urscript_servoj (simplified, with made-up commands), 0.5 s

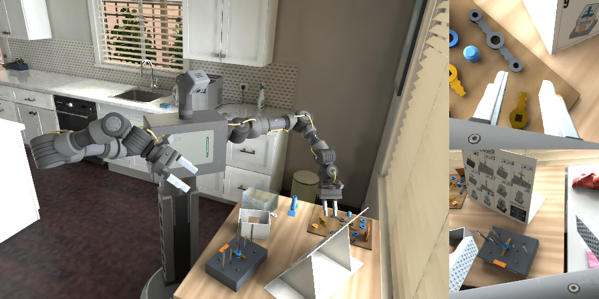R joints 113 49 -75 122 -56 9 -60, 506 -120 489, 41 71 -58, 86 -50 0, 110. L joints 57 97 -90 98 -24 10 -103, 409 626 96, 54 -19 -82, -29 -96 3, 36. Torso joints 814. Base. Camera 1372 -379 1016, -83 36 -42, 38 92 4
right: servoj([1.9681, 0.8585, -1.3029, 2.1357, -0.9783, 0.1652, -1.0503])
right: rq_move(0)
left: servoj([0.9899, 1.6915, -1.5627, 1.7102, -0.4113, 0.1725, -1.7934])
left: rq_move(172)
set_torso([0.814])
set_base([0.000, 0.000, 0.0000])

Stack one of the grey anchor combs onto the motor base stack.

right: servoj([1.9662, 0.8589, -1.3034, 2.1376, -0.9772, 0.1624, -1.0505])
left: servoj([0.9638, 1.6862, -1.6594, 1.5005, -0.2852, 0.1285, -1.5658])
set_torso([0.815])
